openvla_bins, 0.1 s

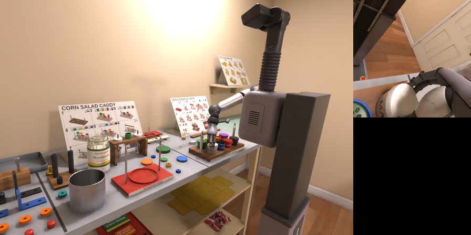R 200 152 1113, -5 97 24, -25 22 -94, 52, tips 13 2 105, 20 67 105, 5 67 105, -8 37 47. Base. Camera 1317, 6 -97 -23

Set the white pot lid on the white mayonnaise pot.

128 128 128 128 128 128 119 128 128 128 128 128 128 128 128 128 128 128 128 128 128 128
